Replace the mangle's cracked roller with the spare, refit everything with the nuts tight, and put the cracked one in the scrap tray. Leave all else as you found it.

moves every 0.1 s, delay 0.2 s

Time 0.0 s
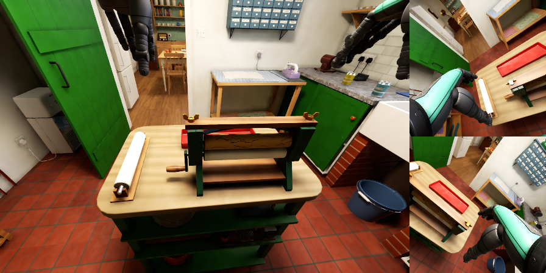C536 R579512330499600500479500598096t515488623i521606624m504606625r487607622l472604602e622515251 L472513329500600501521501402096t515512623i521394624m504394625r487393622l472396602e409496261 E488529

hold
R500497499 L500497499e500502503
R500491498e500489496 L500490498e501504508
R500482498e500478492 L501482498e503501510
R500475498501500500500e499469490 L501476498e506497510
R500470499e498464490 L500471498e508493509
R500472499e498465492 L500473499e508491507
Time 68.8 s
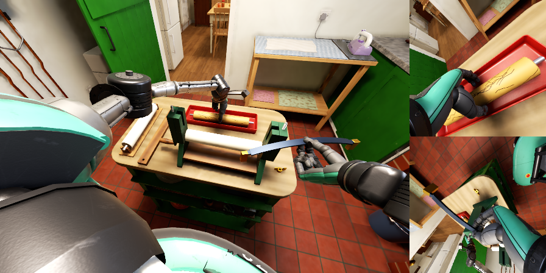C549 R563577310490508599501600492000t515540624i524556625m507556625r490543556l478542551e619541203 L519627396494598480480480404062t515488624i524409626m506413626r490459566l479461560e453551329 E532547

L464479494498517502500e460485498
L453490494497522502500t500502500
L446496493497526502500
L444497492497527502500
L444496492497527501500
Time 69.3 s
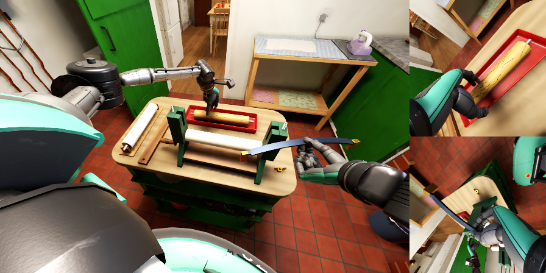C549 R563577310490508599501600492000t515540624i524556625m507556625r490543556l478542551e619541203 L506615394488597481461477411064t515492624i524413626m506413625r490459566l479461560e437544330 E532547

L444496492497527501500
L444497492498527502500
R500499500 L444497492498527502500
L444497492497527502500
L444496492497527502500
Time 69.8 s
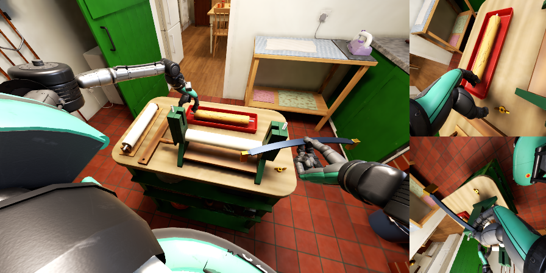C549 R563577310490508599501600492000t515540624i524556625m507556625r490543556l478542551e619541203 L475614390475596487423473443064t515492624i524413626m506413625r490459566l479461560e416542322 E532547

L444496491498527502500
L444496492498527502500
L444496492498527502500
L445496492498527502500
Rt500506498i499496499m499496499 L449498492498525502500
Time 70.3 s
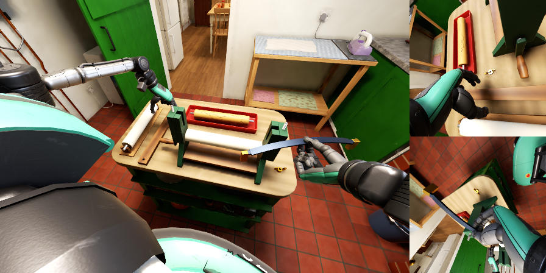C549 R563577311490508599501600492000t515540624i524556625m507556625r490543556l478542551e619541203 L449612387469595496407469480064t515492624i524413626m506413625r490459566l479461560e405539315 E532547

L458502493498521501500
L471507495498514501500
L485514498499508501500
L495514499
hold
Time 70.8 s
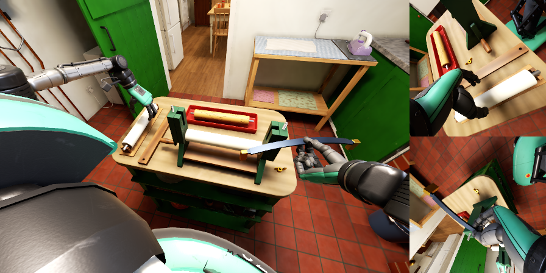C549 R563577311490508599501600492001t515541624i524556626m506557626r490543556l478542551e619541203 L425613384467594506408466518064t515492624i524413626m506413625r490459566l479461560e401538311 E532547

hold
L500499500
hold
L500500500
hold
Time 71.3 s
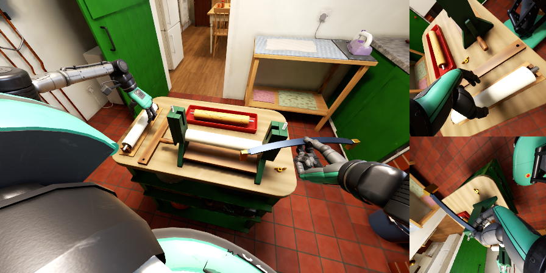C549 R563577311490508599501600492001t515541624i524556626m506557626r490543556l478542551e619541203 L424616384466594507408466519064t515492624i524413626m506413625r490459566l479461560e402539312 E532547

hold
hold
L498507500
L495515501
L491523501e507504507
L490527502e509506508
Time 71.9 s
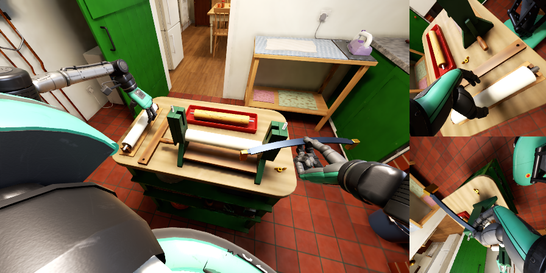C549 R563577311490508599501600492001t515541624i524556626m506557626r490543556l478542551e619541203 L424616384466594507408466519064t515492624i524413626m506413625r490459566l479461560e402539312 E532547

L491523502e507507504
L494518500
L496508500
L499503500
hold
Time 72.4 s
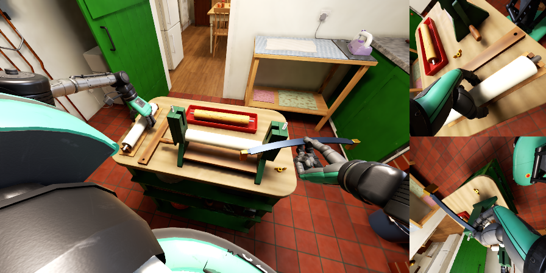C549 R563577310490508599501600492001t515541624i524556626m506557626r490543556l478542551e619541203 L420628385467594506408466519064t515492624i524413626m506413625r490459566l479461560e406543314 E532547

Lt500498500i500501500m500503501
Lt500496500i500504500m500505501
Lm500505500
Lt500496500i500504500m500505500
Lt500496500i500505500m500506500
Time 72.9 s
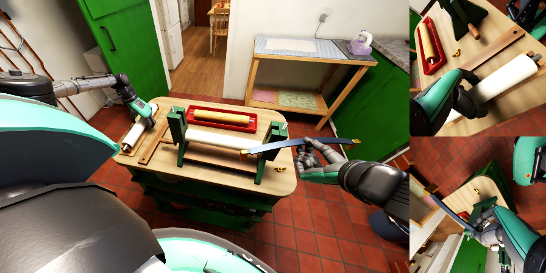C549 R563577311490508599501600492001t515541624i524556626m506557626r490543556l478542551e619541203 L420629385467594507408466519061t515491624i524415626m506416626r490459566l479461560e406543315 E532547

Lt500496500m500505500
Lt500496500i500505500m500505500
Lt500496500i500506500m500506500
Lt500496500i500506500
Lt500496500i500506500m500501500
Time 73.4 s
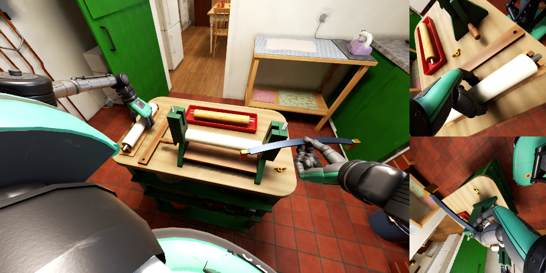C549 R563577311490508599501600492001t515541624i524556626m506557626r490543556l478542551e619541203 L420629385467594507408466519048t515486625i524421626m506423626r490459566l479461560e406543315 E532547

Lt500499499i499502499m500502499
Lt501487498i499506499m500507498r500500499l500499499
Lt502475494i498512497m500513496r500500497l501500497
Lt503468491i498516496m499516494
L500498500r500500497l501500497
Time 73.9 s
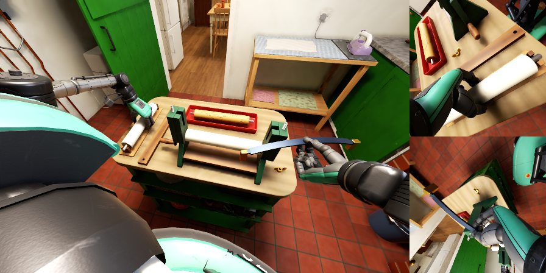C549 R563577310490508599501600492001t515541624i524556626m506557626r490543556l478542551e619541203 L420629385467594507408466519041t515482624i524427625m506427625r490459566l479461559e406543315 E532547

L500493500t502469491i499517496m499517494r500500497l501500497
L500487500
L501479500r500500497l500500498
L502475499
L501472499r500499497l500500498
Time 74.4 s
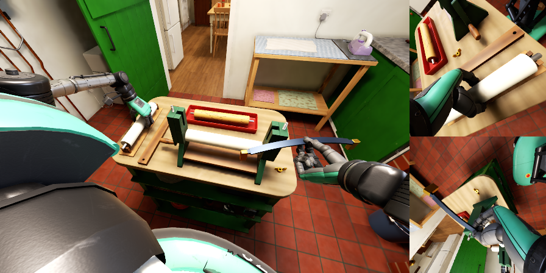C549 R563577310490509599501600492001t515541624i524556626m506557626r490543556l478542551e620541203 L420627385466594506408466519039t515481624i524427625m506427625r490460561l480461555e406542314 E532547

L501476499
L501484499
Lr499499498l500499499
hold
hold
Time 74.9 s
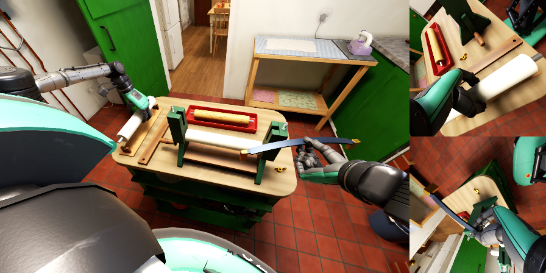C549 R563577310490508599501600492001t515541624i524556626m506557626r490543556l478542551e619541203 L420618385466594507408466519039t515480624i524427625m506427625r490459558l479461553e403539312 E532547

L501488499
L501477499t503470492r500499499l500499499
L501461499
L501450499
L502441499
L503438499
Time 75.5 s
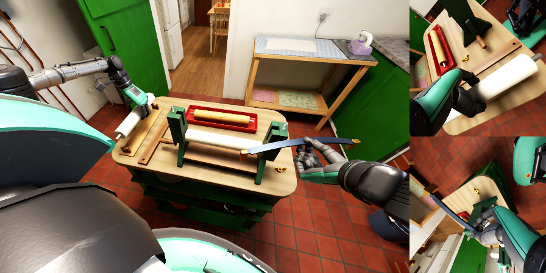C549 R563577310490508599501600492001t515541624i524556626m506557626r490543556l478542551e620541203 L420611385466594507408466519039t515480624i524427625m506427626r490458556l478459551e401537311 E532547

L507438496500497499500
L513440494500494498500
L524446489501490498500
L533452485502486497500
L542462480502481496500
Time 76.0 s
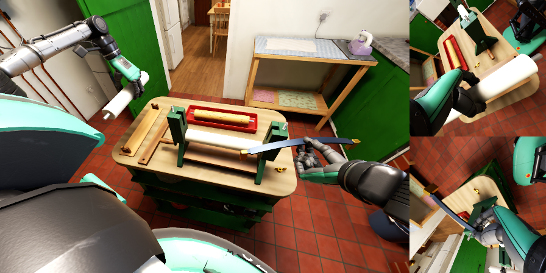C549 R563577310490508599501600492001t515541624i524556626m506557626r490543556l478542551e620541203 L422585384467594506407466517039t515481624i524427625m506427626r490458556l478459551e398532308 E532547

L548472477503478495500
L552482475503476495500
L552488474503475494500
L553491474503475494500
L553492474503475494500
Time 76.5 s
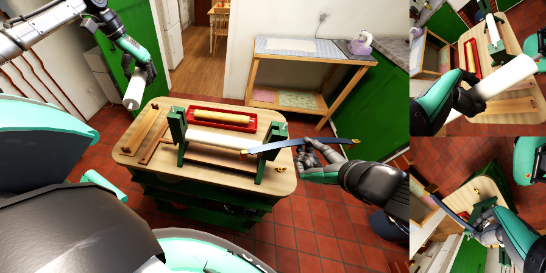C549 R563577310490508599501600492001t515541624i524556626m506557626r490543556l478542551e619541203 L443566374472596501405473483039t515481624i524427625m506427626r490458556l478459551e393529302 E532547

L554492474503475494500
L554493474503474494500t504470491r500499500l500499500
L554493473503474495500
L553492473503475495500
L553492473504475495500e521503527
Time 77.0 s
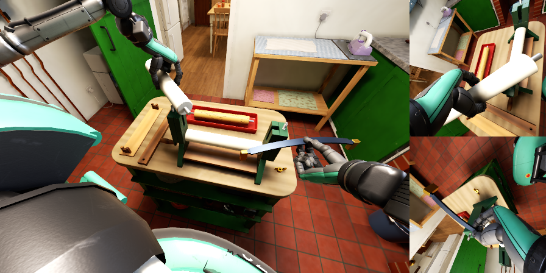C549 R563577310490508599501600492001t515541624i524556626m506557626r490543556l478542551e619541203 L470563361483598496419484444039t515481624i524427625m506427626r490457556l478459551e393529301 E532547

L553492474504475494500e529501532
L554493474504474494500e539499537
L552497473503475495500
L548506475503477496500
L541517479503481496500
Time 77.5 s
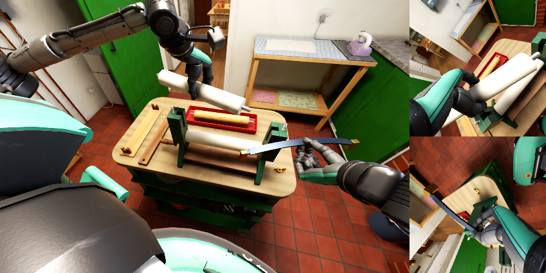C549 R563577311491508599501600492001t515541624i524556626m506557626r490543556l478542551e619541203 L494562350493600497446494416039t516481624i524427625m506427625r490457556l478458551e405531315 E532547

L527529486502487497500
L514532491501492498500t501469491
L504528496
L500519498
L499508499
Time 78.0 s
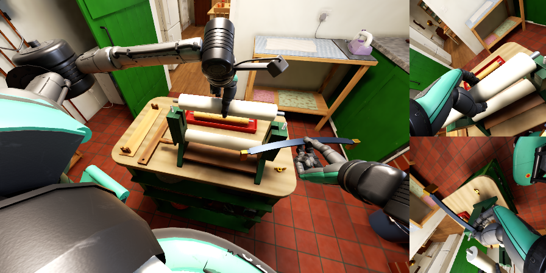C549 R563577310490508599501600492001t515541624i524556626m506557626r490543556l478542551e619541203 L514572339500600500476500403039t517481624i524427625m506427625r490457556l478458551e423535327 E532547

L500501499
hold
hold
hold
hold
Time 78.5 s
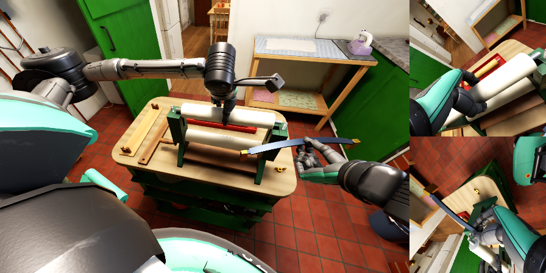C549 R563577310490508599501600492001t515541624i524556626m506557626r490543556l478542551e619541203 L515578339501600500477500403039t516481624i524427625m506427625r490457556l478458551e424537326 E532547

hold
hold
L499498499
L499499499500501500500t500469491
L498501500500502500500
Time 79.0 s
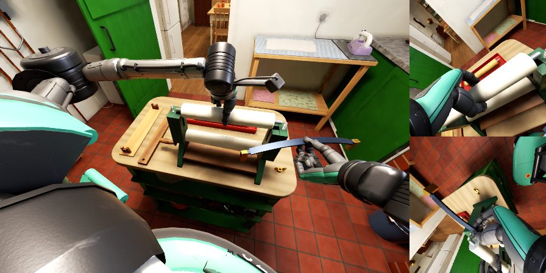C549 R563577310490508599501600492001t515541624i524556626m506557626r490543556l478542551e619541203 L515578339501600500477500403039t516481624i524427625m506427625r490457556l478458551e424537326 E532547

L498501500501502499500
L498501500
L499500499500501500500
L500499499500501500500
hold
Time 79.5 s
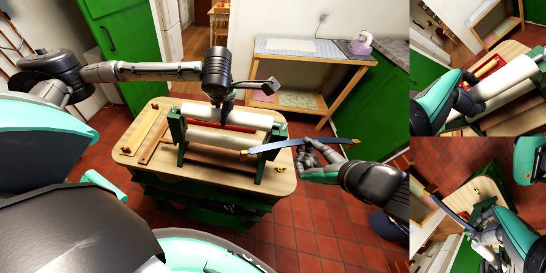C549 R563577310490508599501600492001t515541624i524556626m506557626r490543556l478542551e619541203 L515579339502600501474501403039t514481624i524427625m506427626r490457556l478458551e422538326 E532547

hold
Lt503469491
hold
hold
hold
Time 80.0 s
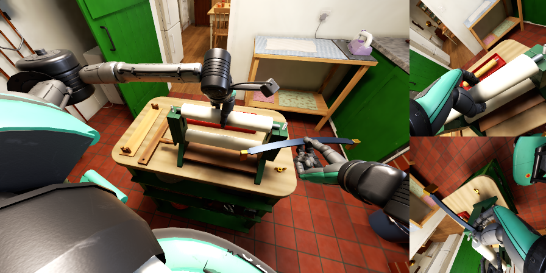C549 R563577310490508599501600492001t515541624i524556626m506557626r490543556l478542551e619541203 L515580339502600500474501404039t514481624i524427625m506427626r490457556l478458551e422538325 E532547

L500496500500499500500
L500496499500498500500
L500496499500498500500
L500497499500498500500
hold
L500496499
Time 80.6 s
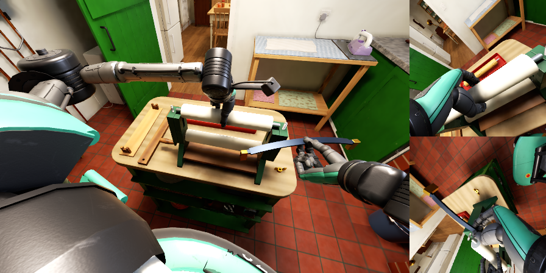C549 R563577310490508599501600492001t515541624i524556626m506557626r490543556l478542551e619541203 L515580339502600500475501403039t514481624i524427625m506427626r490457556l478458551e422538326 E532547

hold
hold
hold
Lt504469491
hold
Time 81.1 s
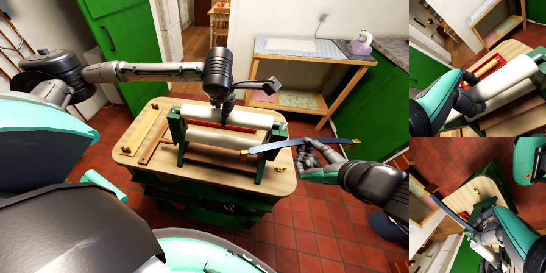C549 R563577310490508599501600492001t515541624i524556626m506557626r490543556l478542551e619541203 L515579340502600500477501403039t514481624i524427625m506427626r490457556l478458551e423538326 E532547

hold
L500501499500499501500
L501505498501499502500
L501508498
L500507499e500501500
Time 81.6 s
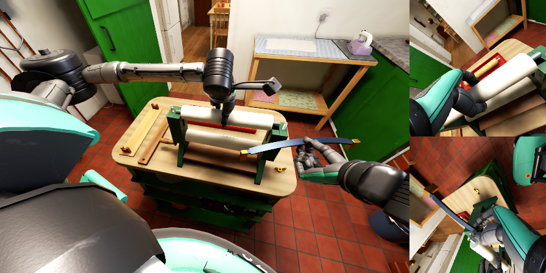C549 R563577310490508599501600492001t515541624i524556626m506557626r490543556l478542551e619541203 L515580340501600500477500403039t516481624i524427625m506427626r490457556l478458551e423538326 E532547

L499506499e499498500
L499500499500500500500
hold
hold
hold
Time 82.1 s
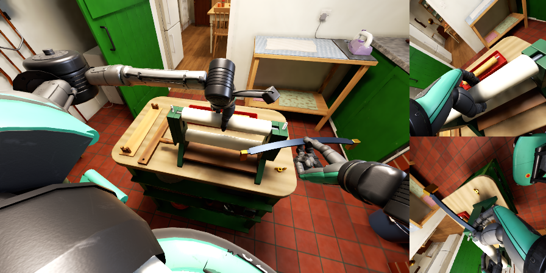C549 R563577310490509599501600491001t515541624i524556626m506557626r490543556l478542551e619541203 L515584339500600501477501403039t515481624i524427625m506427625r490457556l478458551e424538326 E532547

L500497499
hold
hold
L500505499
L499514499
